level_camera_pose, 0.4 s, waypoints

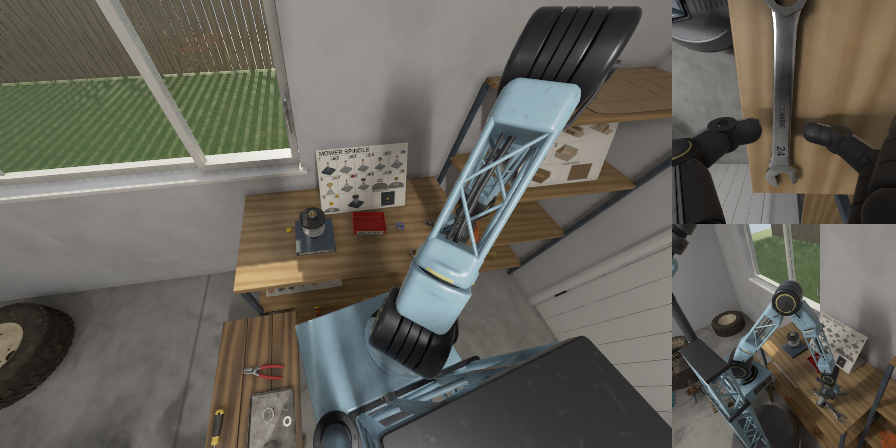R 459 818 499, 0 100 -1, -11 1 99, 42, tips 0 -35 159, 30 122 159, 0 30 161, -30 122 159. Camera 855, 0 80 60, 100 0 0
R615704375500600499489501599042t500500500i500500500m500500500r500500500

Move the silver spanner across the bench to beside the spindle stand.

R615711375500600500489500599037t500503499i500503497m500499500r500504497
